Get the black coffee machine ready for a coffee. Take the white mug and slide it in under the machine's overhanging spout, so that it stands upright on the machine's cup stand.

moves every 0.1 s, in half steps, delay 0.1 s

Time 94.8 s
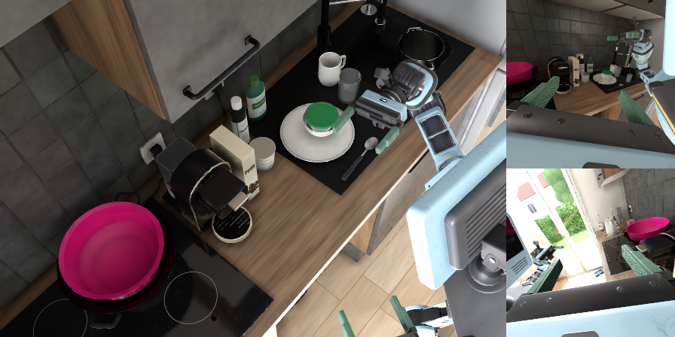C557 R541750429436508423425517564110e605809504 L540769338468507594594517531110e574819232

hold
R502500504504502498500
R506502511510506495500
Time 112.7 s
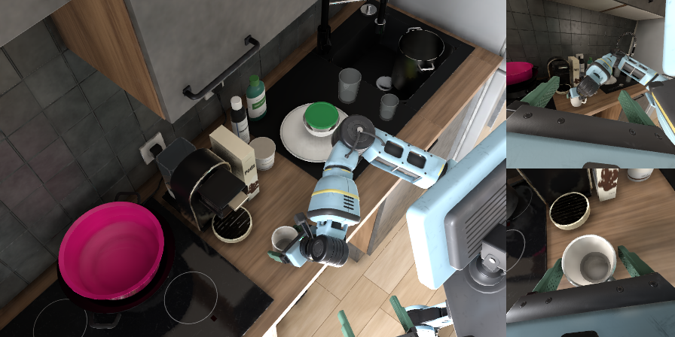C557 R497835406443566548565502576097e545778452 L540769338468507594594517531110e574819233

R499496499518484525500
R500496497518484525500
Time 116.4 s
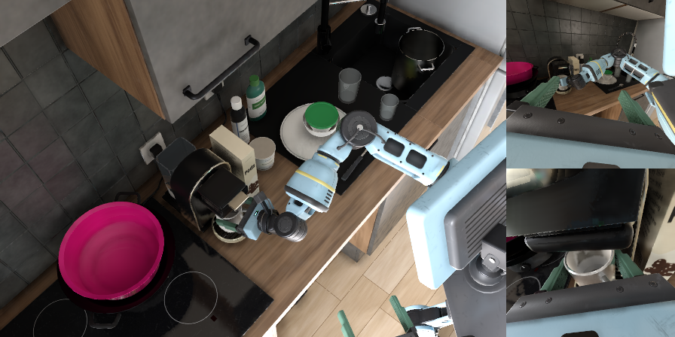C557 R456825426415531544546500589077e547779458 L540769338468507594594517531110e574819232

hold
hold
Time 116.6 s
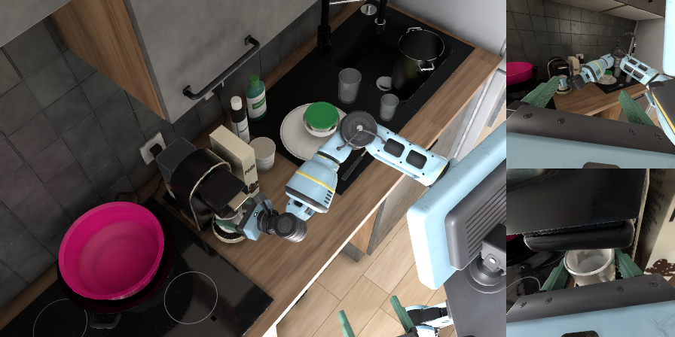C557 R456825426415530543546500589077e547779458 L540769338468507594594517531110e574819232

R500506500500500500524
hold
hold
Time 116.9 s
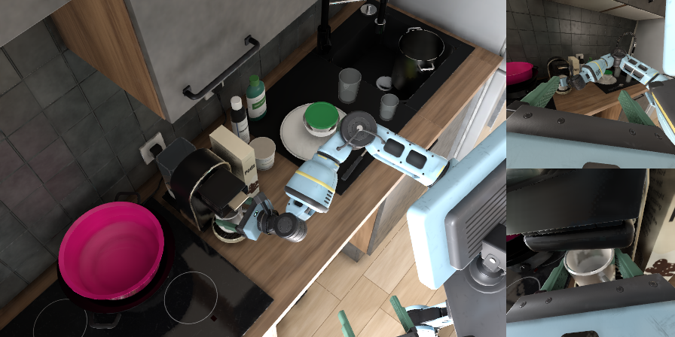C557 R456826426415530544546500589085e547779458 L540769338468507594594517531110e574819232

hold
hold
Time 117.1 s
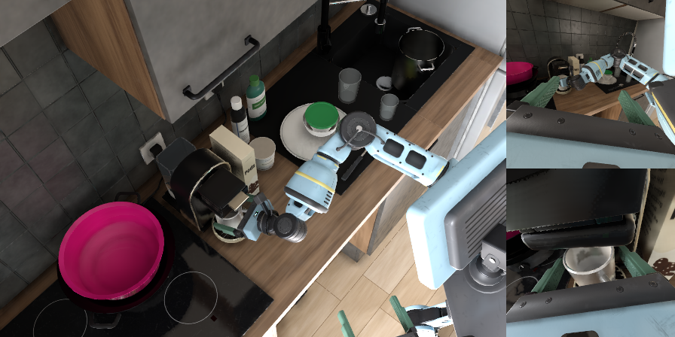C557 R456826426415530543546500589101e547779458 L540769338468507594594517531110e574819232

hold
R510498495
R526494486e504486498
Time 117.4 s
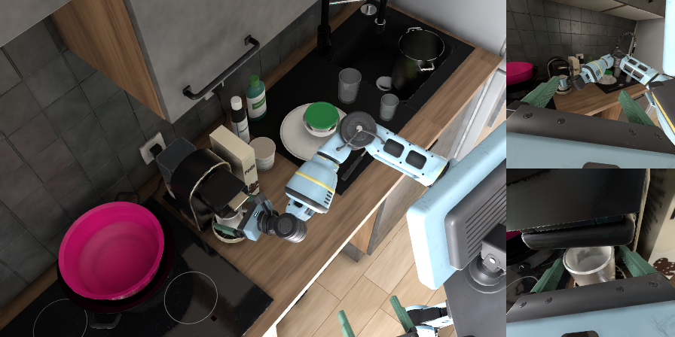C557 R456826426415530544546500589101e547779458 L540769338468507594594517531110e574819232

R547490475e507478498
R565488467
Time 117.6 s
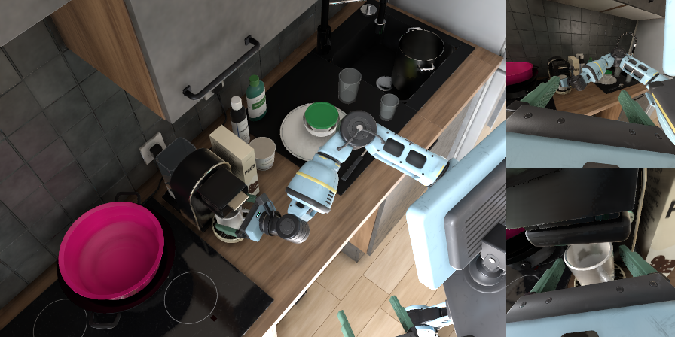C557 R460825424415530543546500589101e548777458 L540769338468507594594517531110e574819232

R576482461
R580474459
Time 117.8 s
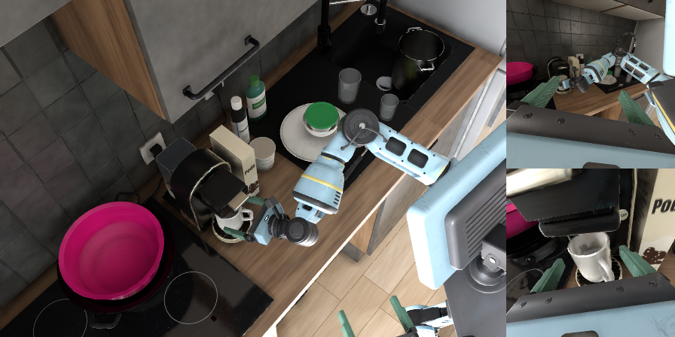C557 R468824420415530543545500589101e549775458 L540769338468507594594517531110e574819232

R577468459e509468490
R570464464e509466484
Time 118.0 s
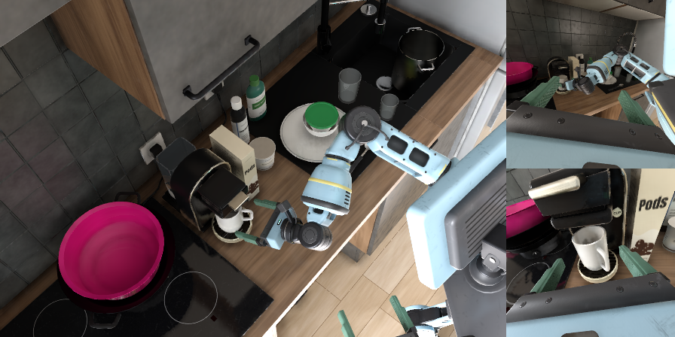C557 R476820416415530543545500589101e550772457 L540769338468507594594517531110e574819232

R558468469
R543476477
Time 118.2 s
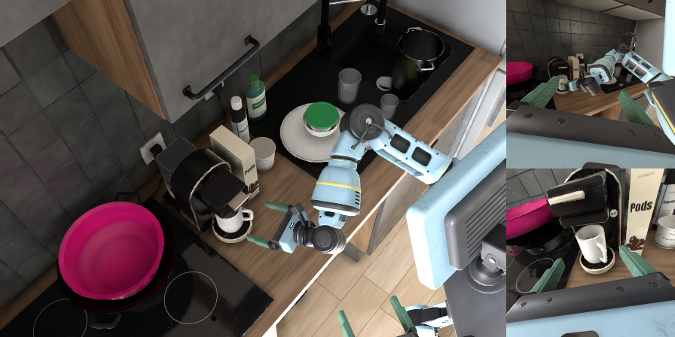C557 R483817412415530543545500589101e551768456 L540769338468507594594517531110e574819233

R526486486
hold
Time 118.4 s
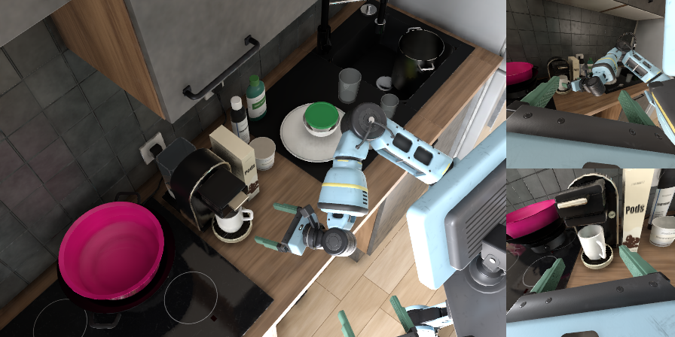C557 R487815410415530543546500589101e551767455 L540769338468507594594517531110e574819233

hold
hold
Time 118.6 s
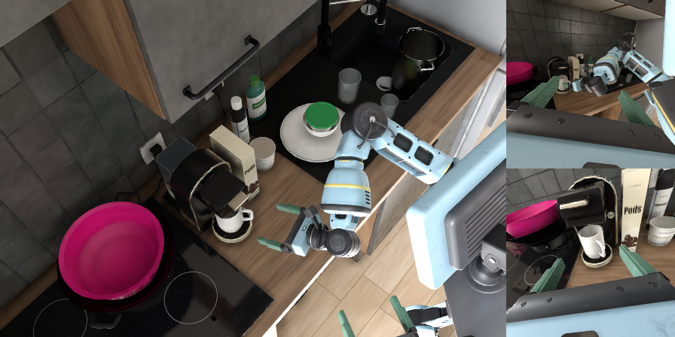C557 R488814409415530543546500589101e551767455 L540769338468507594594517531110e574819233

hold
hold
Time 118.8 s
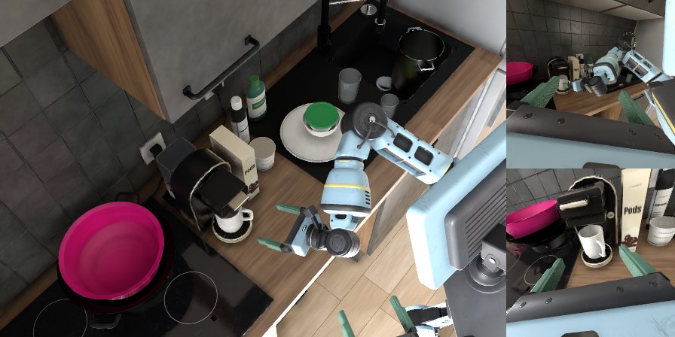C557 R488814409415530544546500589101e551767455 L540769338468507594594517531110e574819233

hold
hold
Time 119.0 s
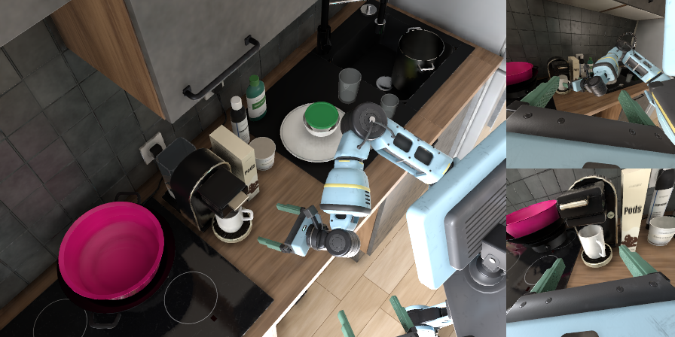C557 R488814409415530544546500589101e551767455 L540769338468507594594517531110e574819233

hold
hold
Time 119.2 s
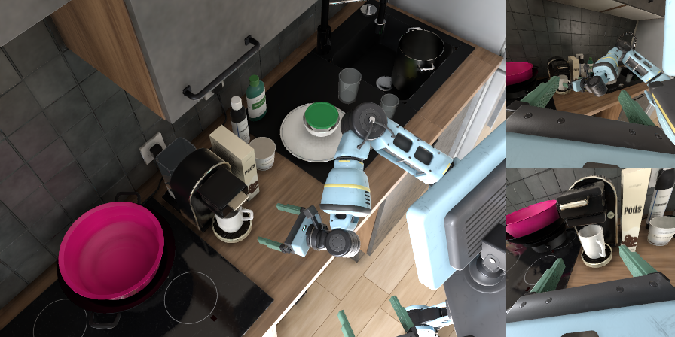C557 R488814409415530544546500589101e551767455 L540769338468507594594517531110e574819233

hold
hold
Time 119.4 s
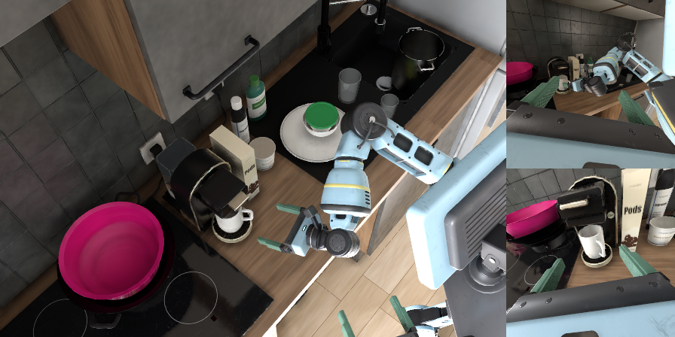C557 R488814409415530544546500589101e551767455 L540769338468507594594517531110e574819233

done
